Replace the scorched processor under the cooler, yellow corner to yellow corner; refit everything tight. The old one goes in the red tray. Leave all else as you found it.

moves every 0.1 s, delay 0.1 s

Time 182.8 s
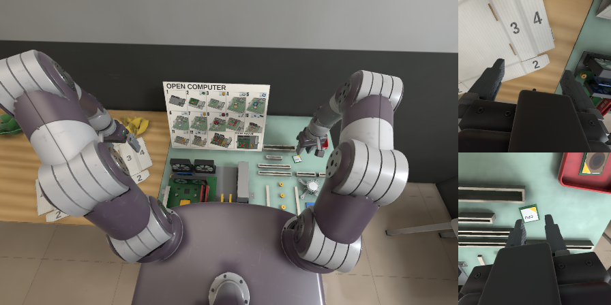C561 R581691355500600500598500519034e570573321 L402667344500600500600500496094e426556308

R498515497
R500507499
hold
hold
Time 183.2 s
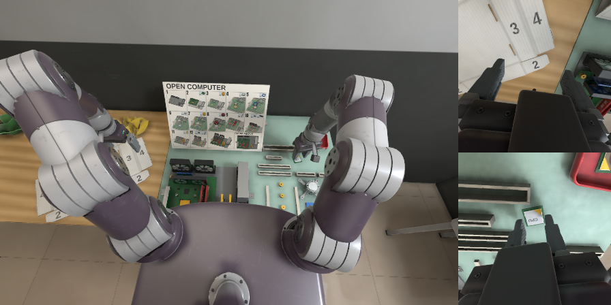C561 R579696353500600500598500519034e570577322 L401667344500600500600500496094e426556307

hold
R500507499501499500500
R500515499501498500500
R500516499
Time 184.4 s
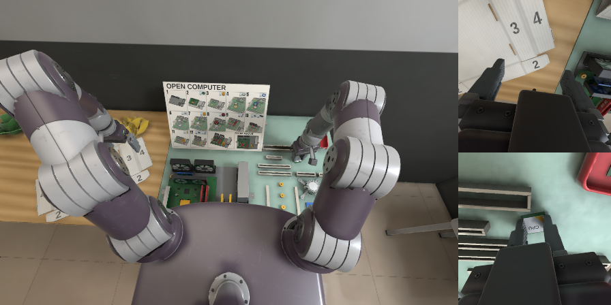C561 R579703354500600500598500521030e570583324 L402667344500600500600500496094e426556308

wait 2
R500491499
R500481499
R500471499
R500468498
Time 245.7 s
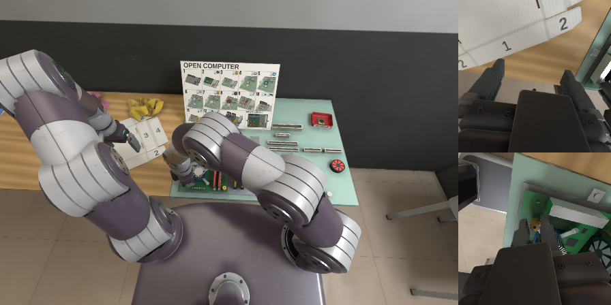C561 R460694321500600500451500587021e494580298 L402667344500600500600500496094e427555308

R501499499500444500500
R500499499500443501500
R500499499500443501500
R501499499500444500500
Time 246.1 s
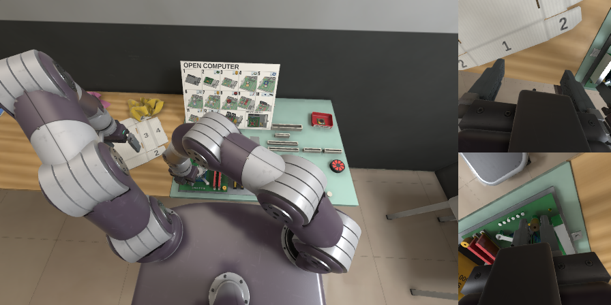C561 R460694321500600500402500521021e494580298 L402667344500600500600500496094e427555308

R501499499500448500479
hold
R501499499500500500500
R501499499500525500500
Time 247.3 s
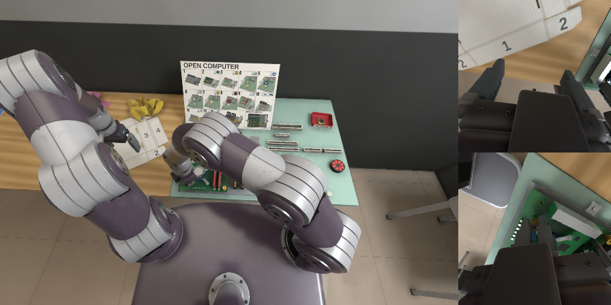C561 R460694321500600500449500586014e494580298 L402667344500600500600500496094e427555308

R501499499500551500500
R501499499500551500500
R501499499500552500500
R501499499500552500500
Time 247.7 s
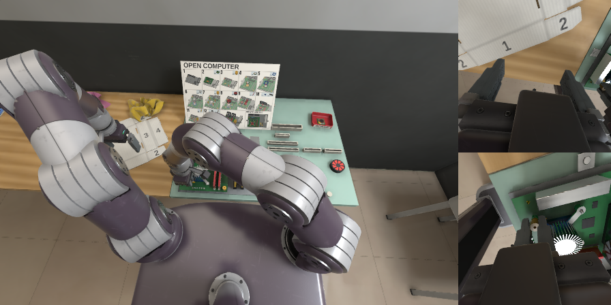C561 R460694321500600500531500595014e494580298 L402667344500600500600500496094e427555308

R501499500501552500500
R501499500500553500500
R501499500500553500500
R501499499500552500500
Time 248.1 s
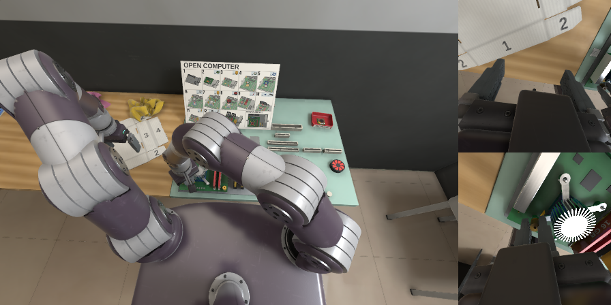C561 R460694321500600500588500547015e494580299 L402667344500600500600500496094e427555308

R501499499501552500500
R501499499501552500500
R501499499500552500500
R501499499500552500500
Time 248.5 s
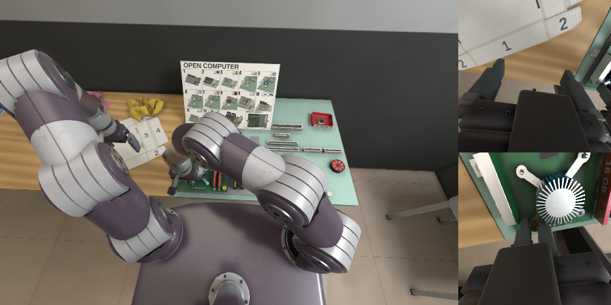C561 R460693321500600500596500473015e494580298 L402667344500600500600500496094e427555308

R501499499500549500500
R501499499500531500500
hold
hold
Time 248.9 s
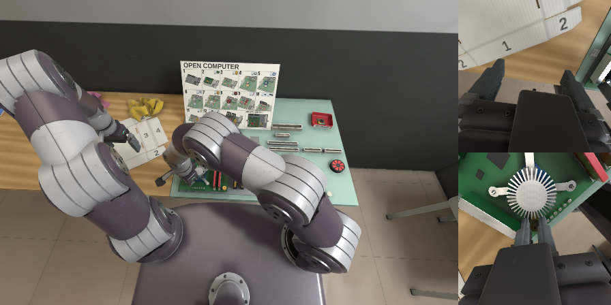C561 R460693321500600500575500434014e494580298 L402667344500600500600500496094e427555308

hold
R501499499500501500510
R501499499500501500507
hold
hold
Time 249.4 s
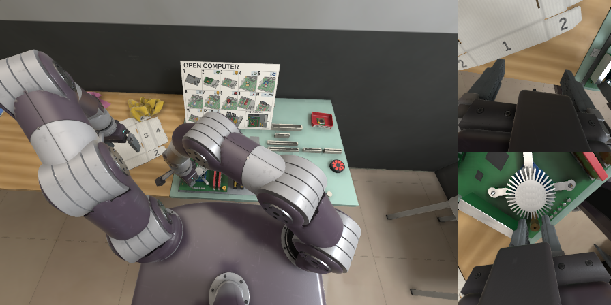C561 R460693321500600500574500433023e494580298 L402667344500600500600500496094e427555308

R501492499
R501479499
R506467500500498500500
R514460501500494500500
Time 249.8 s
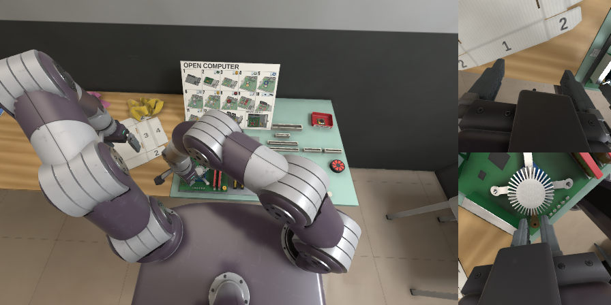C561 R460690321500600500574500433021e495577298 L402667344500600500600500496094e427555307

R528464503500486500500
R544477506500476499500
R554487508500470499500
R557490508500468499500
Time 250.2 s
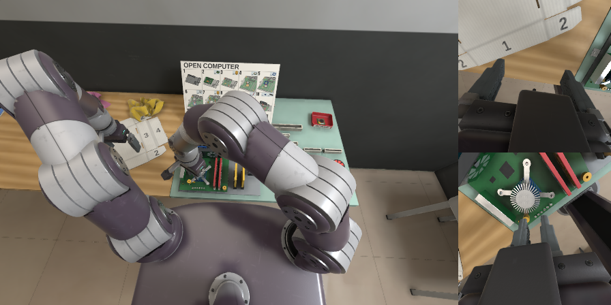C561 R474675324499600500589501454021e509561297 L402667344501600500600499496094e427556308

R557492508500467500500
R557494508500467499500
R558495508500468499505
R558497508500468499500
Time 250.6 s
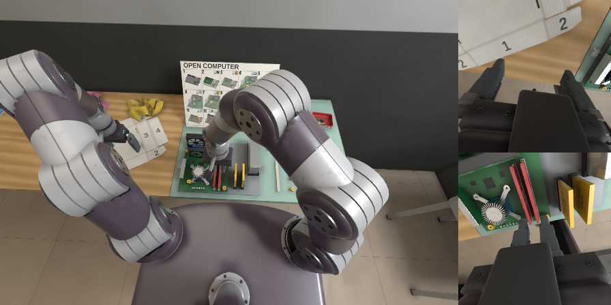C561 R494672327499600500600501494021e519556299 L402667344500600500600500496094e426556308

R558499508500468499500
R557501508500467499500
R557503508500467499500
R557507508500468499500
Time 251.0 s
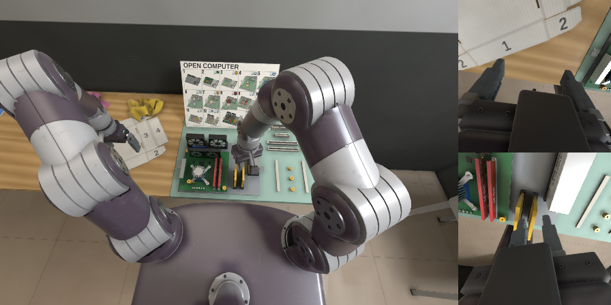C561 R521672332499600500589501546026e536553303 L402667344500600500600500496094e426556308

R556512508500468499500
R555517507501468499500
R554520508501467499500
R553522508501467499500
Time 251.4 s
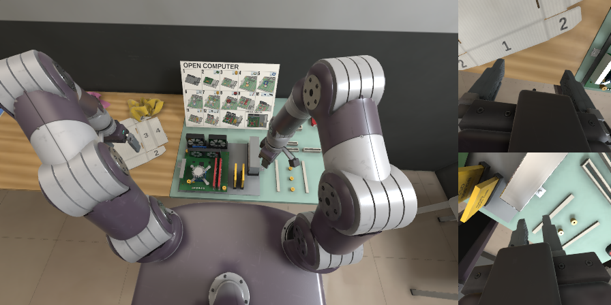C561 R542677335499600500563501578026e546556308 L402667344500600500600500496094e426556308

R551524507500468499500
R549524506500470499500
R539522505501476499500
R523521502501487499500
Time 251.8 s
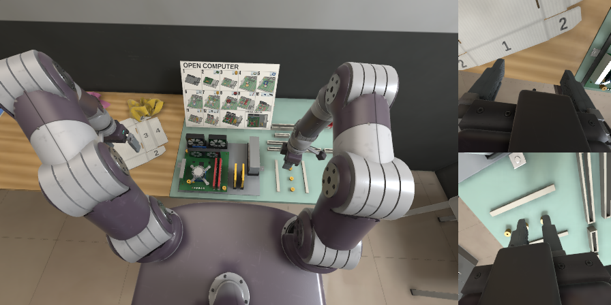C561 R565688339499600499517501599026e562566316 L401667344500600500600500496094e426556307

R510515500501495499500
R503507499
hold
hold
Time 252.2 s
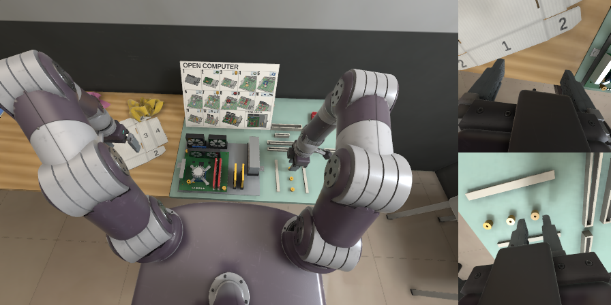C561 R569693340500600500509500600026e564570317 L401667344500600500600500496094e426556307

hold
R501509500
R501518500
R501520500
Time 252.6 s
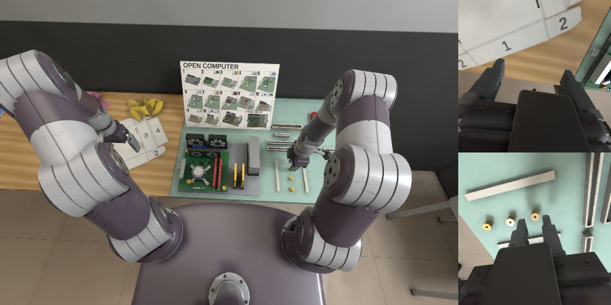C561 R569696340500600500509500600026e564573319 L402667344500600500600500496094e426556308

R501516500
R500509499
hold
hold
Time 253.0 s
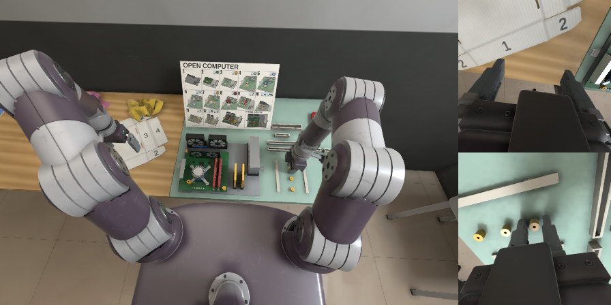C561 R569702340500600500509500600026e565577321 L401667344500600500600500496094e426556307

R501499499500500500474
hold
hold
hold
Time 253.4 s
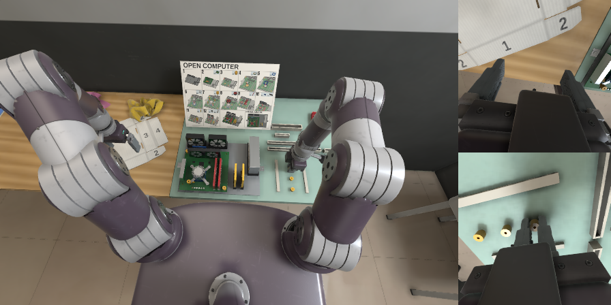C561 R569702340500600500509500600014e565577321 L402667344500600500600500496094e426556307

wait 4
R499500499
hold
hold
hold
R500487499
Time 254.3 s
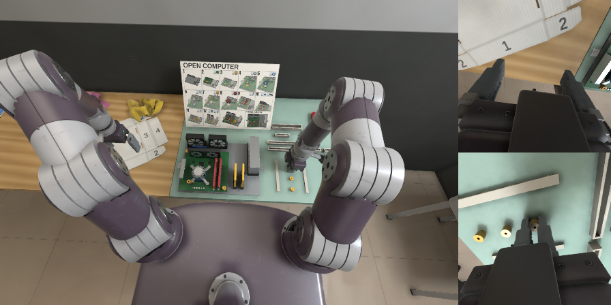C561 R569702340500600500509500600014e565577321 L402667344500600500600500496094e426556307

R499474499500499500500
R491464499500493500500
R480461499500486500500
R467466499500476500500
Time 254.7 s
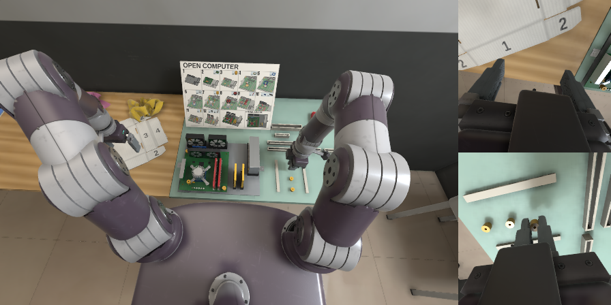C561 R566690340500600501502499600014e560566315 L401667344500600500600500496094e426555307

R457473499499467501500
R453477499499463501500
R452478499499463501500
R451479499500463501500
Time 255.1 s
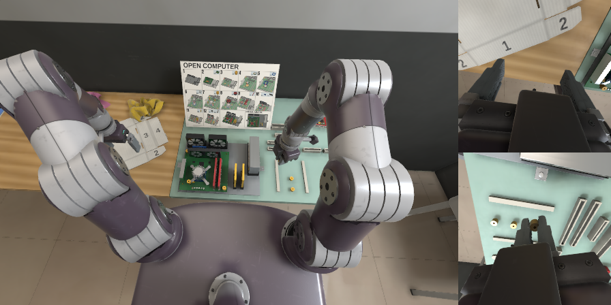C561 R548679340501600500457500590014e547557310 L402667344500600500600500496094e426556307

R450481499500462501500
R449486498499462501500
R448489499499463502500
R447494499500463502500
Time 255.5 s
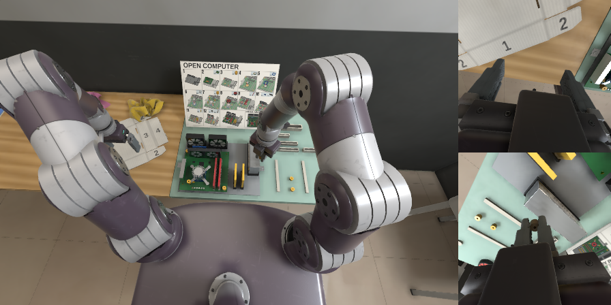C561 R527672340501600500416501554014e535554306 L402667344500600500600500496094e426556308

R447497499500463502500
R447500499500463501500
R447502499500462501500
R447506499500462501500
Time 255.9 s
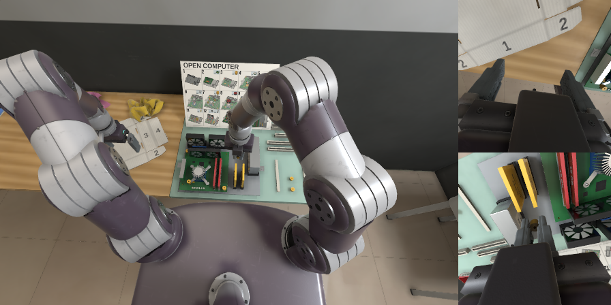C561 R507671339501600500401501510014e526556305 L402667344500600500600500496094e426556307

R448511499500464502500
R454519499500468502500
R462526499500473501500
R477529499500484501500
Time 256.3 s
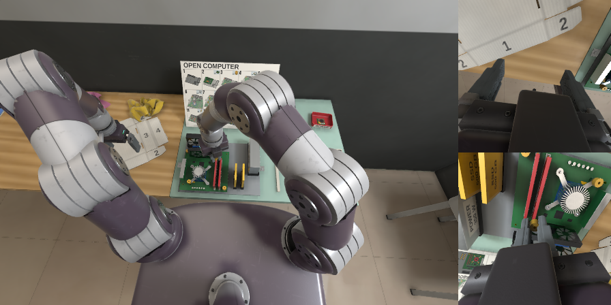C561 R484677339501600500411501455014e510567306 L402667344500600500600500496094e427555308

R492528499
R500522499
R501514499501499501500
R501507499
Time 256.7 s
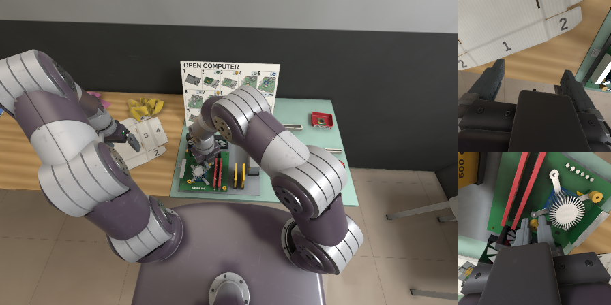C561 R480688339500600500415500447014e507574309 L402667344500600500600500496094e427555307

hold
hold
hold
R500504500
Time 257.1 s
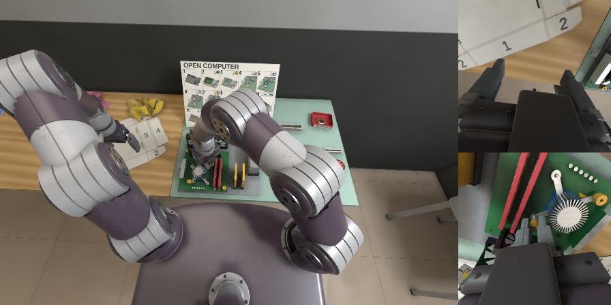C561 R479689339500600500416500446014e507575309 L402667344500600500600500496094e427555307

R500509501
R501510500
R501507499
R501504499
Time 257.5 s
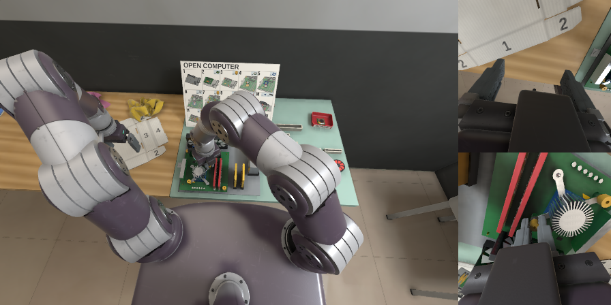C561 R479693339500600500416500446014e506578310 L402667344500600500600500496094e427555307

hold
hold
hold
R501500499500522500500
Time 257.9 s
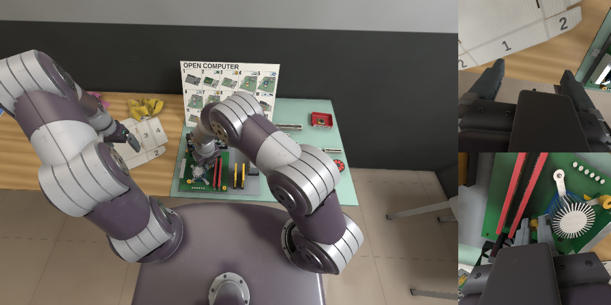C561 R479693340500600500416500446014e506578310 L402667344500600500600500496094e426555308

R501500499500544500500
R501500498500553500500
R501500498500554500500
R500500498500554500500
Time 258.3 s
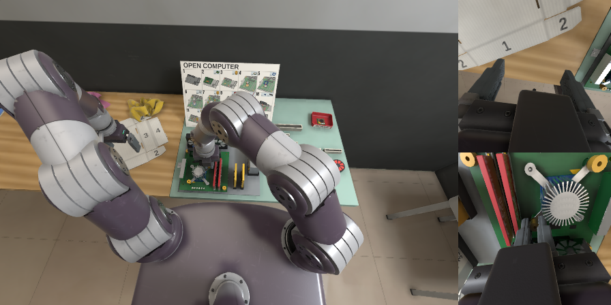C561 R479693339500600500401500514014e506578310 L402667344500600500600500496094e426556307

R500500498500554499500
R500500498500554500500
R499500499500554500500
R499500499500554500500
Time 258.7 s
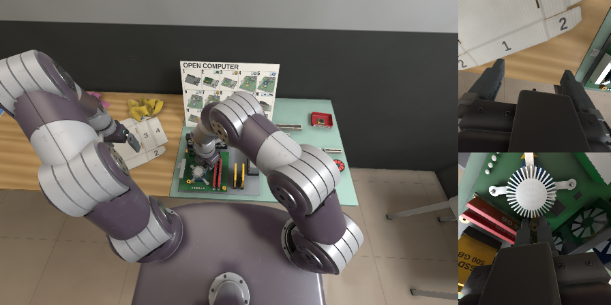C561 R479693339500600500440500580014e505578310 L402667344500600500600500496094e426556307

R499500499500555500500
R499500499500555500500
R499500500500554500500
R499500500500554500500
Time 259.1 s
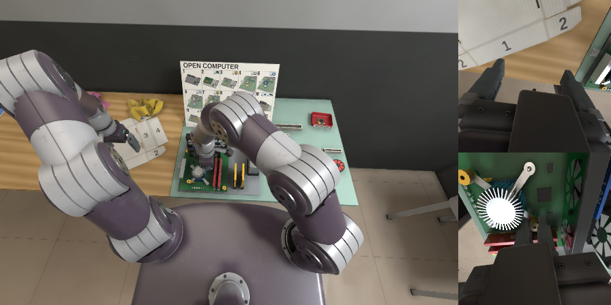C561 R479693339500600500515500599014e505578310 L402667344500600500600500496094e426556308

R499500500500554500500
R499500500501554500500
R499500501501554500500
R499500501501554500500
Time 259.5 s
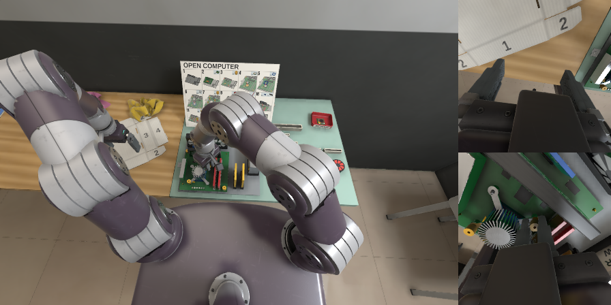C561 R479693339501600500581500559014e505578310 L402667344500600500600500496094e426556308

R499500501501554500500
R499500501501554500500
R500500501501554500500
R500500501501554500500
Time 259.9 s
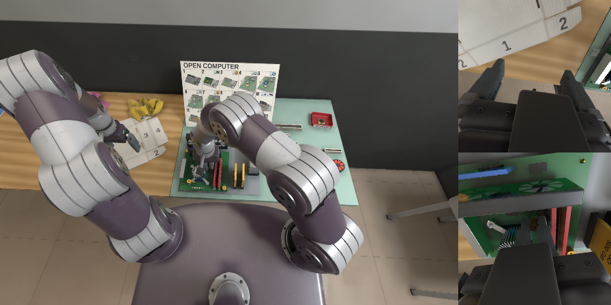C561 R479693339500600499599500484014e505578311 L402667344500600500600500496094e426556308

R500500501501554500500
R501500501501554499500
R501500501501555499500
R501500501501555499500
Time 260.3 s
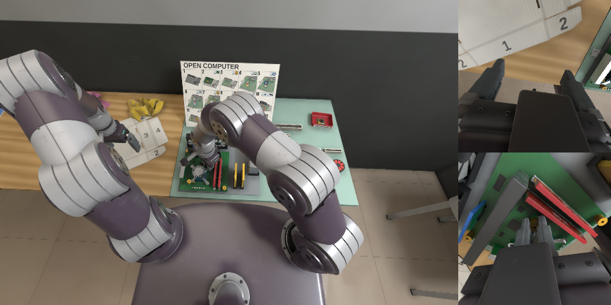C561 R479693339500600499565500424014e506578311 L402667344500600500600500496094e427556308

R501500501501554499500
R501500500501553499500
R501500500501554499500
R501500500500554499500
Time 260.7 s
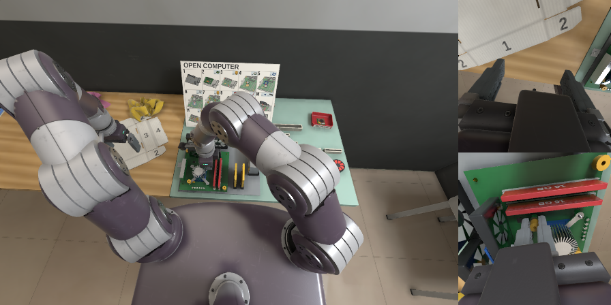C561 R479693339500600500492500400014e506578310 L402667344500600500600500496094e427556308

R501500500500550500500
R501499499500532500500
hold
R501499499500502500500
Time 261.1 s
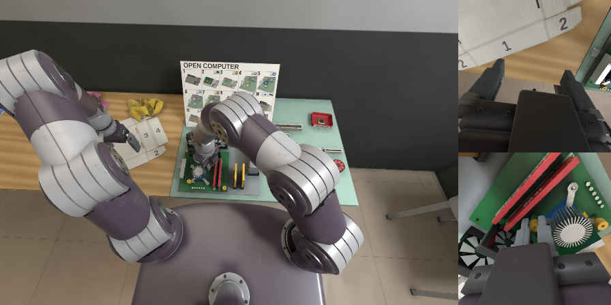C561 R479693339500600500439499421014e506578310 L402667344500600500600500496094e427555307

hold
R501499499500499500510
R501499499500495500507
R501500499500488500500
R501500499500471500500
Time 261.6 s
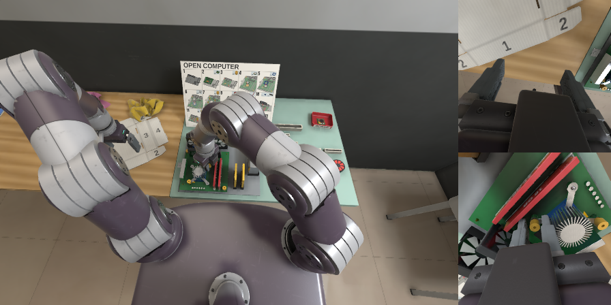C561 R479694339500600500443500418021e506578310 L402667344500600500600500496094e427555307

R501499499500454500500
R501499499500445500500
R501499499500443501500
R501499499500444501500
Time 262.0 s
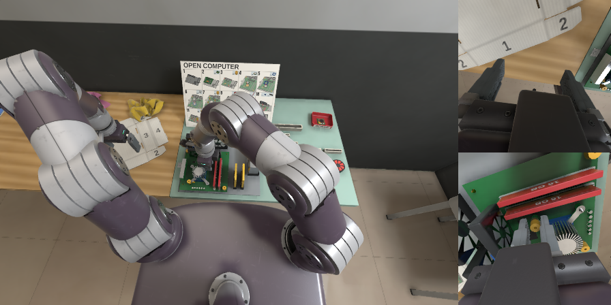C561 R479694339500600500506500400021e506579310 L402667344500600500600500496094e427555307

R501499499500444500500
R501499499500444500500
R501499499500443500500
R501499499499443500500
